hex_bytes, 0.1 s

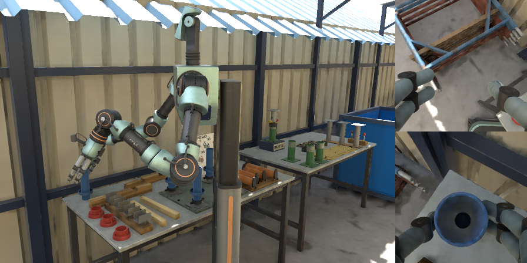R -664 666 1842, -50 85 13, 25 0 97, 43, tips 0 -30 146, 12 29 147, -12 30 147. L -429 410 1114, -52 85 -6, -12 0 99, 62, tips 0 40 145, 12 -39 146, -12 -39 146. Base. Camera 827, 0 22 98, 100 -1 0

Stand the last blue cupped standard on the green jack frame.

80980080B800800800CDF8008757BF8007A17DA8007997D5800800800800800800824800800800800800800800800800800800800
